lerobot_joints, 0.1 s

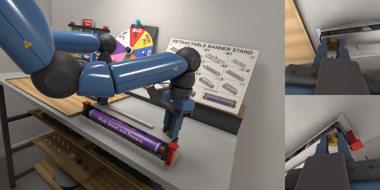R joints 33 27 80 0 -106 -6, 509 -499 995, 1 0 -100, -46 -89 0, 24. L joints -43 42 53 0 -95 23, 513 -188 995, 0 0 -100, -34 -94 0, 24. Torso joints 805. Base. Camera 52 -643 1258, 82 48 -32, 54 -83 15
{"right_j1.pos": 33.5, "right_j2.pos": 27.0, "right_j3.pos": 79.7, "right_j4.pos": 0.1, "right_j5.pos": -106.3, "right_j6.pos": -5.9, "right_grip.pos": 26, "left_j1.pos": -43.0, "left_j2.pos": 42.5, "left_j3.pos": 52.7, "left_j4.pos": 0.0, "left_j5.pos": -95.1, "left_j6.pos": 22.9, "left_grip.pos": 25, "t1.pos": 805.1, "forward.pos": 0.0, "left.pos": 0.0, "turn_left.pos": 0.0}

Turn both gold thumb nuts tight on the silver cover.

{"right_j1.pos": 33.5, "right_j2.pos": 27.0, "right_j3.pos": 79.7, "right_j4.pos": 0.0, "right_j5.pos": -106.3, "right_j6.pos": -1.8, "right_grip.pos": 15, "left_j1.pos": -43.0, "left_j2.pos": 42.5, "left_j3.pos": 52.8, "left_j4.pos": 0.0, "left_j5.pos": -95.2, "left_j6.pos": 18.4, "left_grip.pos": 16, "t1.pos": 805.1, "forward.pos": -0.1, "left.pos": 0.0, "turn_left.pos": 0.0}
